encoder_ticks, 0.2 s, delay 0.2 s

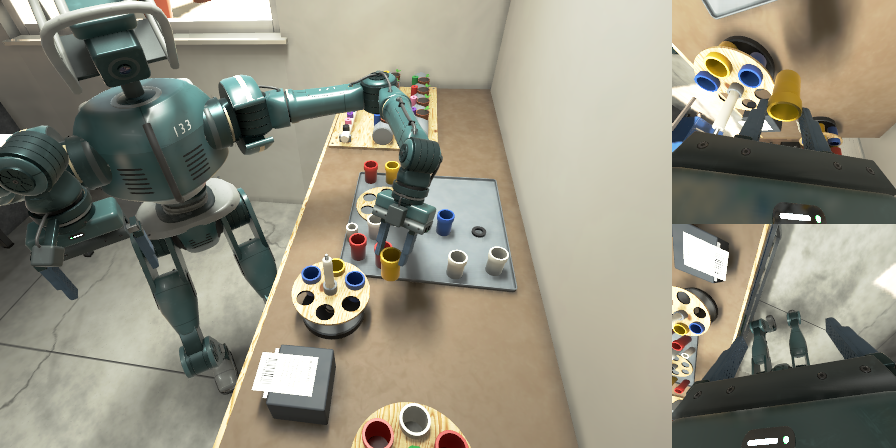R joints 122 36 -95 103 -61 98 -111, 398 -124 334, 0 0 -100, 0 -100 0, 110. L joints 97 74 -94 96 110 -73 -44, 478 348 187, 19 -39 -90, 90 45 0, 44. Torso joints 357. Base. Camera 905 37 777, -66 30 -69, 46 88 -6
3441,2452,970,3224,1353,3159,782,110,3152,2891,973,3140,3296,1213,1549,44,357,0,0,2048

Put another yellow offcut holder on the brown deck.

3440,2452,970,3225,1353,3158,783,110,3131,2766,966,3151,3328,1219,1458,32,358,0,0,2048
